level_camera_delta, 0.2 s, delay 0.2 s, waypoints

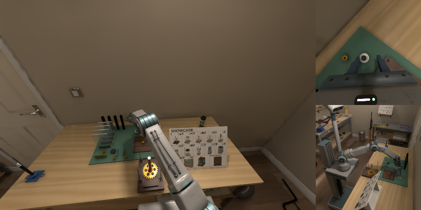R -126 733 712, 32 87 37, 76 -1 -65, 50. Base. Camera 810, 0 55 83, 100 0 0

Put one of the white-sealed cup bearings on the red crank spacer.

R495516514501499501500 B500500500
